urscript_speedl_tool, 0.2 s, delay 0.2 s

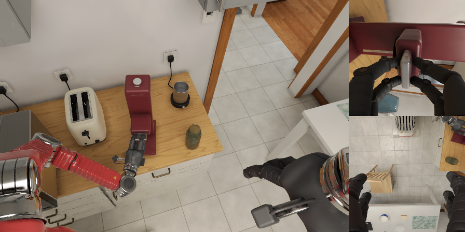R 170 367 63, 0 100 0, -30 0 95, 126, tips 18 -74 147, 18 74 147, -18 74 147, -18 -74 147. L -127 984 500, 16 14 98, 2 -99 14, 14, tips 18 16 145, 18 -15 145, -18 -15 145, -18 14 144. Camera 1986, 3 84 53, 100 -3 0

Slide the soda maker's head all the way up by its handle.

speedl(in_tool([0.000, 0.000, 0.000, 0.00, 0.00, 0.00]), a=5) # right
rq_move(0) # right
set_thumb([0.000, 0.000, 0.000]) # right
set_index([0.000, 0.000, 0.000]) # right
set_middle([0.000, 0.000, 0.000]) # right
set_ring([0.000, 0.000, 0.000]) # right
speedl(in_tool([0.000, 0.000, 0.000, 0.00, 0.00, 0.00]), a=5) # left
rq_move(219) # left
set_thumb([0.000, -0.023, -0.001]) # left
set_index([0.000, 0.006, 0.002]) # left
set_middle([0.000, 0.006, 0.002]) # left
set_ring([0.000, -0.003, -0.001]) # left
